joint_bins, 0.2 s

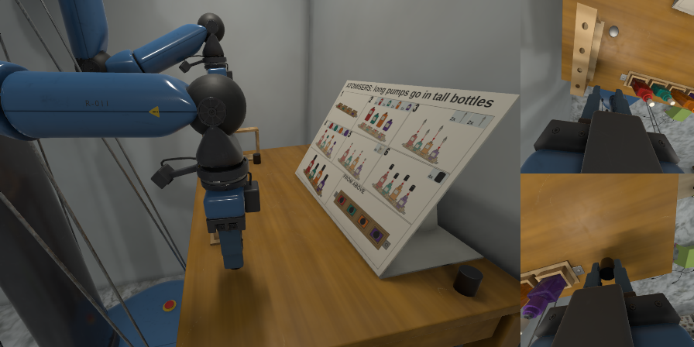R joints 7 -14 100 0 -86 -1, 342 -248 49, 0 0 -100, -11 -99 0, 26. L joints 4 -11 123 0 -112 0, 355 237 192, 0 0 -100, 8 -100 0, 27. Torso joints 783. Base. Camera 341 -562 315, 14 91 -40, 98 -18 -5

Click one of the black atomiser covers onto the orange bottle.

109 124 153 128 107 147 2 128 128 128 128 128 128 73 128 128 128 128
